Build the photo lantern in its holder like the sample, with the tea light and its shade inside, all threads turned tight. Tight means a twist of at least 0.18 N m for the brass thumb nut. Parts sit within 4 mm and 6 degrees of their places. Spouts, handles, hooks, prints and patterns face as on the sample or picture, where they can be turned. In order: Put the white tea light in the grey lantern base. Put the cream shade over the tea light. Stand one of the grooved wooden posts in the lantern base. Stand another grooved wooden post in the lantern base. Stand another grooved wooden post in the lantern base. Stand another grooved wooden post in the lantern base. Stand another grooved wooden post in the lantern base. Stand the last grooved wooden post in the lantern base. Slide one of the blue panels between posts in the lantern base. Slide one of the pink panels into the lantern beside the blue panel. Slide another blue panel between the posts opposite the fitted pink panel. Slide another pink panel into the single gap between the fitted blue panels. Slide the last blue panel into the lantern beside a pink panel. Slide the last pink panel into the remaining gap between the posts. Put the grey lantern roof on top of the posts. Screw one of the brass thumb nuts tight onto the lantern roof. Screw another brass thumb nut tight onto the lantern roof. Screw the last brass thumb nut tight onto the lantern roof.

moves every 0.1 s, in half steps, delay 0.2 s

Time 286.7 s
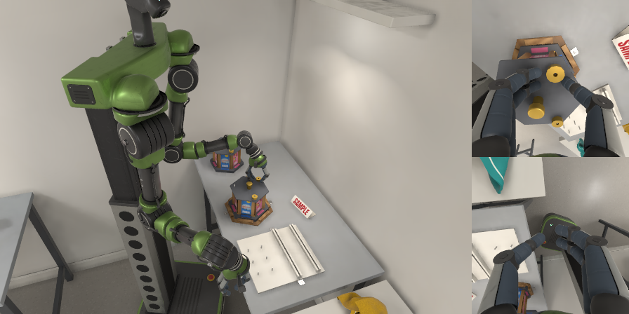C536 R494736392489599497406489467016t500483645i512516646m488516647e422702444 L524747542500600500593500464028t500524645i512478647m488479646e422701543

L530500568i500502500
L504500564t500501500i500507499
L480498542i500505499m500504500
L462500497m500506499
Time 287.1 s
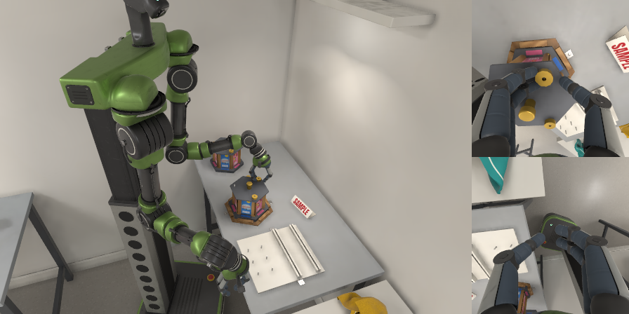C536 R494736392489599497406489467016t500483645i512516646m488516647e422702444 L529747548500600499594500465031t500523645i512475647m488473647e428702542

L456498460m500503500
L470498436i500499500m500501500
L490500435t500497500i500499500
L519500464t500494499
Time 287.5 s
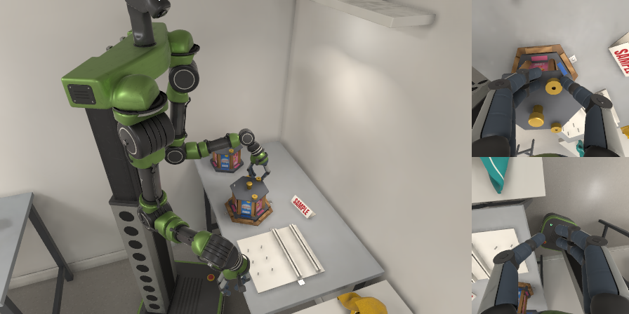C536 R494736392489599497406489467016t500483645i512516646m488516647e422702444 L524747547501600500593499464032t500528646i512478646m488478647e422700542

L538500503t500497500
L540500545t500499500
L528500568i500503500
L504500564t500501500i500508499
